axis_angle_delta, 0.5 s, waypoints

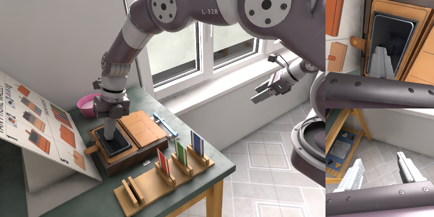R 458 -161 -9, 62 33 -71, 48 -88 1, 69. L 536 433 63, 2 34 -94, -1 -94 -34, 0. Base. Camera -34 528 499, 74 -38 -56, -53 -84 -12

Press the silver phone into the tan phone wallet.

right position: 0.3 0.2 -0.1; rotation: -0.57 0.82 -0.02 0.3; gripper: 7.0
left position: 0.3 0.2 -0.3; gripper: 0.5
base: 0.0 0.0 0.0
